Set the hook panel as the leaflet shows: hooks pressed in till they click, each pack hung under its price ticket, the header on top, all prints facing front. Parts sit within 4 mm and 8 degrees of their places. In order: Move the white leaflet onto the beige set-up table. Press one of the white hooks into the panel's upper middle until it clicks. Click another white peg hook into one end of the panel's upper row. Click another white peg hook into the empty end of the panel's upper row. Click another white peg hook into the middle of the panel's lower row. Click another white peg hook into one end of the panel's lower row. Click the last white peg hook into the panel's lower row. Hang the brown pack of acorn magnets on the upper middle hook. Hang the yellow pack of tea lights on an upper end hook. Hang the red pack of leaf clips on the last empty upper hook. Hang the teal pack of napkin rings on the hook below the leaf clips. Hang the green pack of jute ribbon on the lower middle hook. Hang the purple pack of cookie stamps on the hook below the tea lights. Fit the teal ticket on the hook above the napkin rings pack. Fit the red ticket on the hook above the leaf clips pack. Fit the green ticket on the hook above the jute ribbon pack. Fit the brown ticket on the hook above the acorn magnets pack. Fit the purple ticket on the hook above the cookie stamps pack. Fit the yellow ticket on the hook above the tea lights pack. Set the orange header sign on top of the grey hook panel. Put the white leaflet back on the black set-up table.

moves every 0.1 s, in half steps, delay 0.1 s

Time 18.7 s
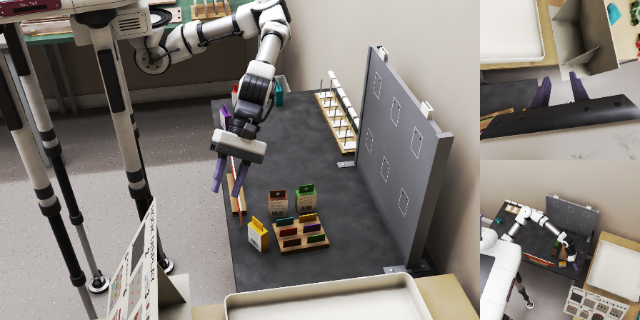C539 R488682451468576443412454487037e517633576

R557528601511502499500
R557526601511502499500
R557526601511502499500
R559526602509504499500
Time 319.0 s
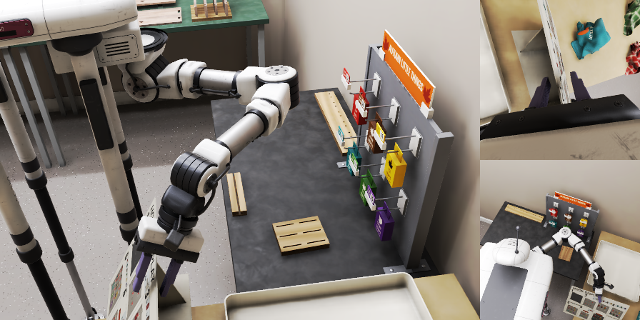C539 R452684385460581458414451488040e517643490

R500500500
hold
hold
hold
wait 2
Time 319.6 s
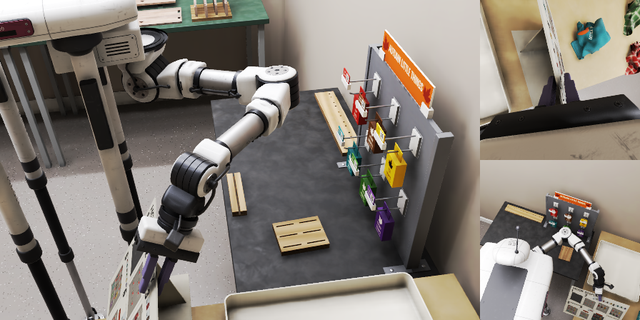C539 R452684385460581458414451488004e517643490

hold
hold
hold
R500486500
R502470501
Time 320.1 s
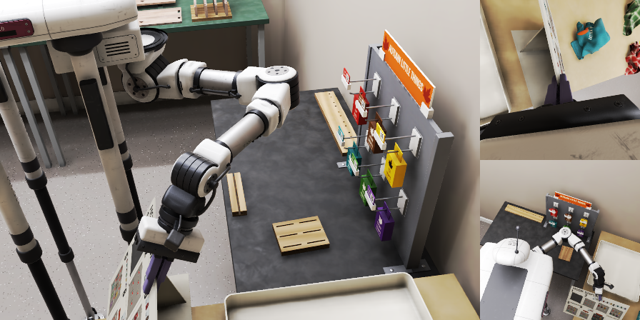C539 R453683385460581458414451488003e517643490

R503446503
R508428509497500501500
R520424521496500501500
R532432538492500497500
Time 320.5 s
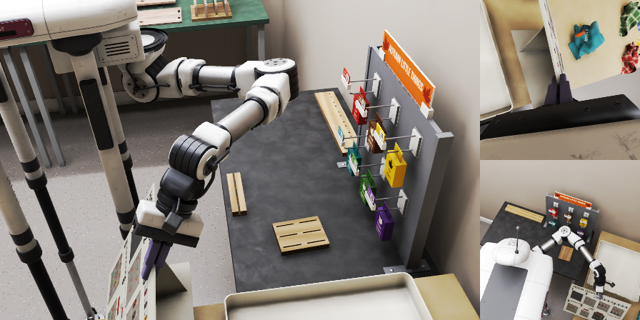C539 R454671387460581458413451488003e517637493

R547454562491500495500e527492577
R560474579487500494500e531504597
R567488590489500494500e532514614
R568492592489500494500e525522616
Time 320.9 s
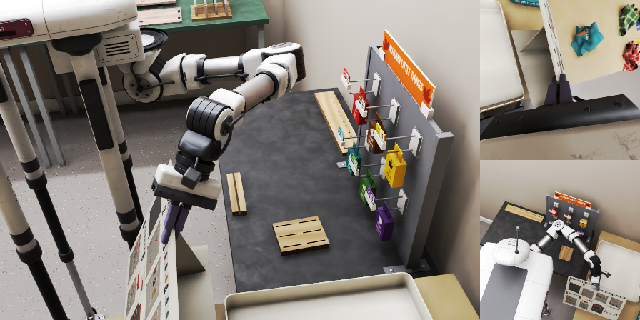C539 R466664402464580451411455492003e522637511

R564494593491498495500
R563498595491498495500
R560500598492498497500
R560500598494496500500
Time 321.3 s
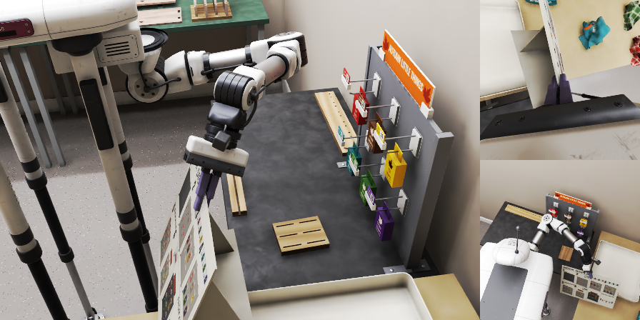C539 R478664421469578446409459493003e525642536

R558504599496496501500
R556506599496496499500
R553508600496496501500
R553508602496494501500e460558609
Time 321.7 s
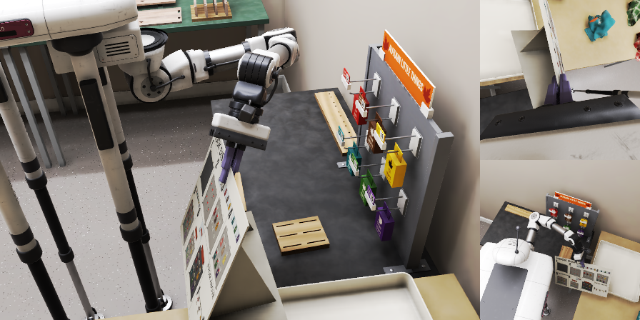C539 R490665441471577443409459492003e520650559

R552512604497494503500
R550514603499494504500
R548516602499494504500
R546518602499494504500
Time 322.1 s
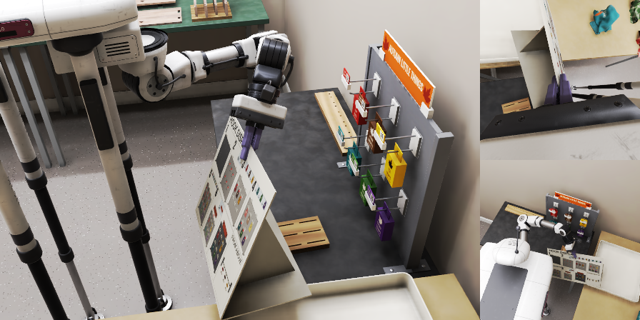C539 R500668462473576441410458488003e509661579

R544518603499494504500
R543518605500494506500
R541520606
R538522608501498504500
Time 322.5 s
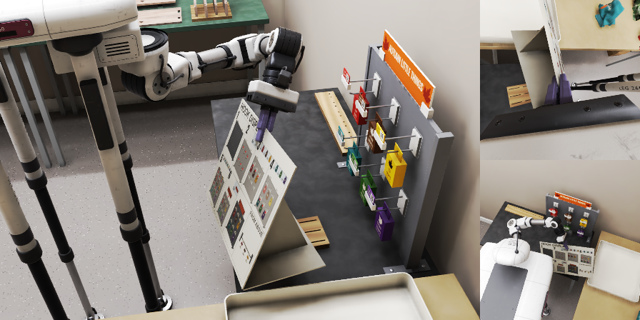C539 R508672484473575440412456485003e495670594

R538522608503498505500
R535522609
R534522608503500503500
R531524609503500503500
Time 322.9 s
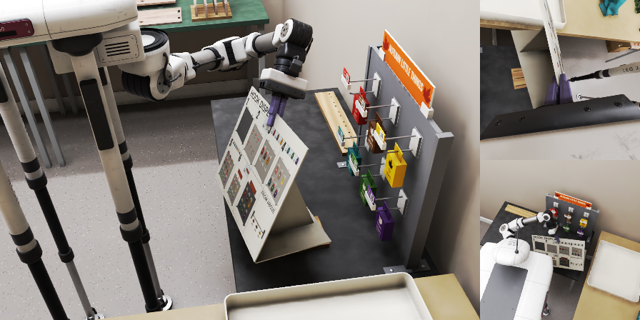C539 R515676506472576441412455483003e482675602

R530524611504502506500e445500532
R528526611503502505500e447478533
R527524610505504504500e444446540
R526526612505504504500e444424540
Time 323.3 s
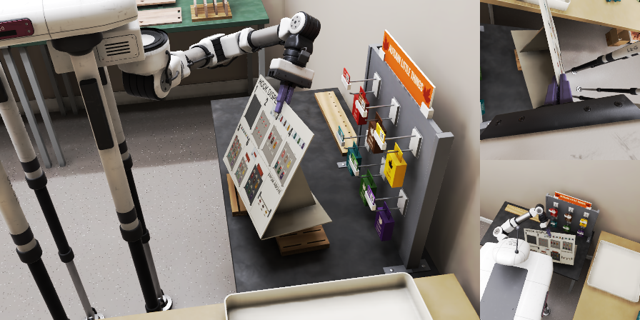C539 R521681528469577444413453484003e471671609

R523524613505504504500e451418532
R523526613506504502500e463424522
R522526613508506503500e472422516
R519526614507506504500e483432507
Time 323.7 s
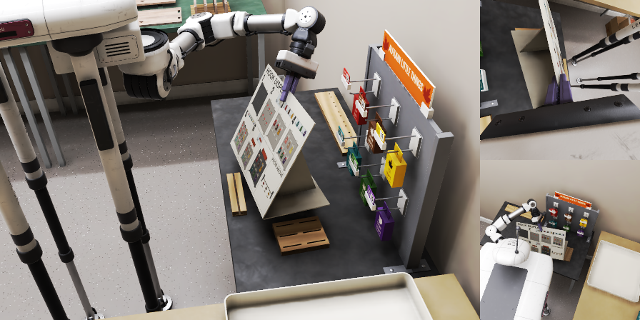C539 R525687551466579448413452485003e463656614

R519524614508508503500e491430501
R517528613508508503500e499430496
R517526613508508503500e509436491
R516526611508508503500e516452489
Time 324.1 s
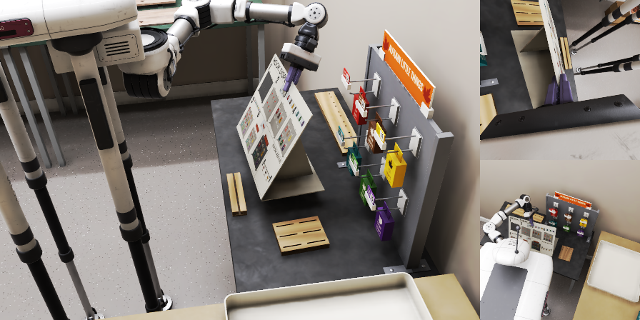C539 R529692574462580454413452488003e462642614

R513536593508506503500e521466488
R510544571506504502500e522486491
R508544540e519502494
R505534516501502503500e511516497
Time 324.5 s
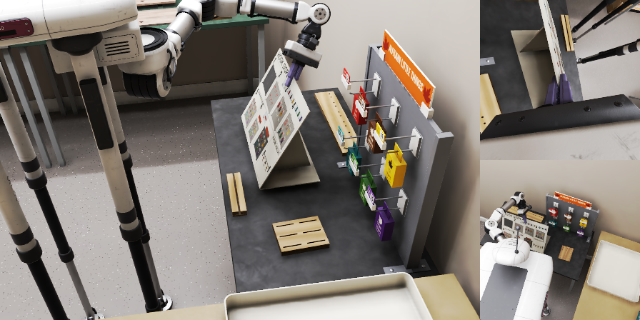C539 R531700589460581458413452489003e466639612

R501520503
hold
hold
hold
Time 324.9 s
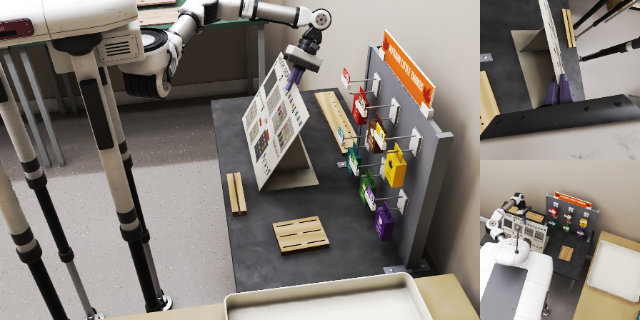C539 R531703590459581459413451489003e466641612

hold
hold
hold
R498498499
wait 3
R500502500502500501500
R500506500
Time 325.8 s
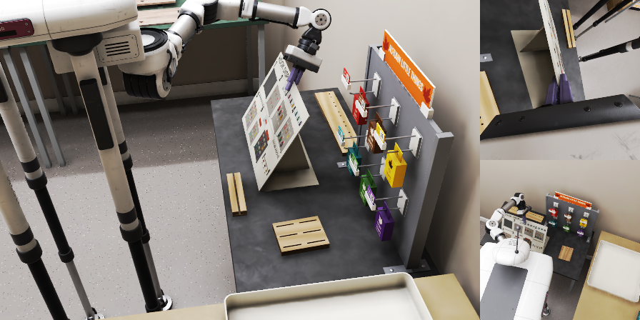C539 R531703590459582459413451489003e466641612

R500510500
R502510501
R502508501
hold
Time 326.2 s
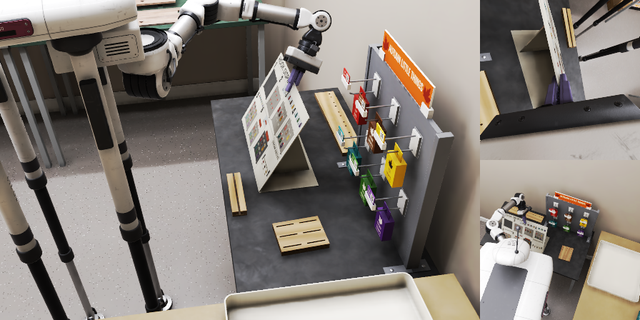C539 R531704590459581459414451489003e467641612

hold
R500504500
R500502500501500498537
hold
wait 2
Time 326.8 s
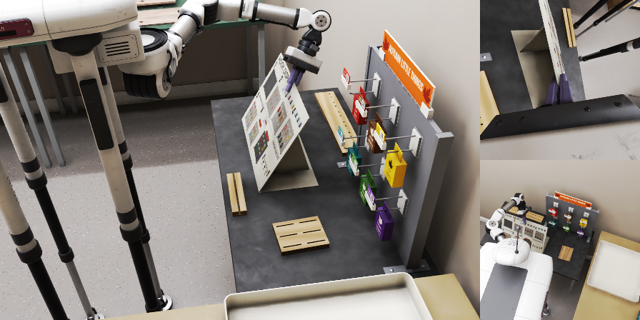C539 R531704590459582459413451489014e466641612

R500500500
hold
R501498503
R504490506
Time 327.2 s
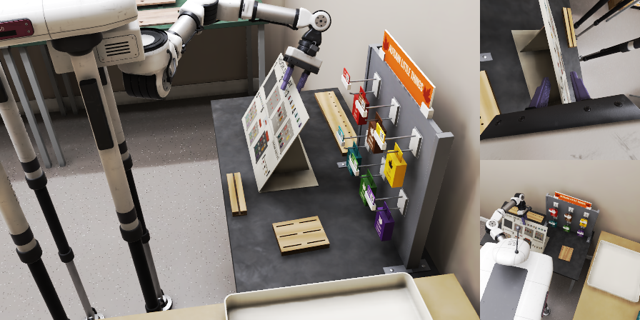C539 R531704590459582459413451489040e466641612

R509480509
R518466516
R524454523
R528446528e526458479
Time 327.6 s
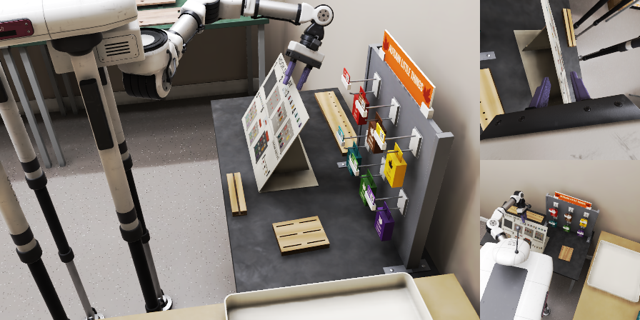C539 R535698593459582459413452489040e469639611

R532444530503500499540e532452475
R541448535507498492540e531460477
R551456538509498486540
R559464543513496479540
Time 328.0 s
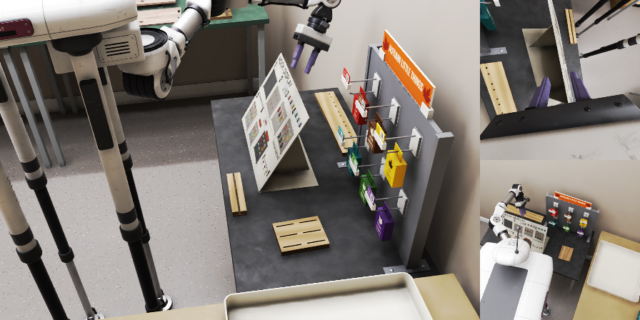C539 R543688600464585462411456487040e475631606

R565470545515494473540
R564476542516494472538
R556480540515496475500
R543486529513498481500
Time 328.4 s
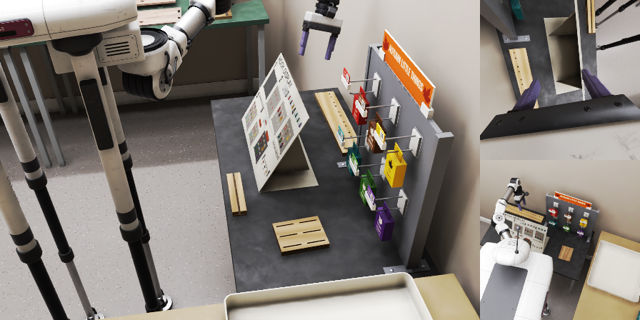C539 R555682608481593470406474480090e479629604

R528490518508498488500
R512494508
hold
hold
